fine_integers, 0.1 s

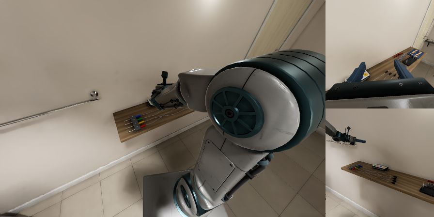R 556 18 340, 90 -38 -22, -35 -92 17, 77. Base. Camera 5 140 685, 71 -9 -70, -13 -99 0
55633,1806,34044,21989,-2509,16967,7700,0,0,0

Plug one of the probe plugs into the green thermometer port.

59462,-1023,30167,22715,-4477,15719,6700,-22,0,-2
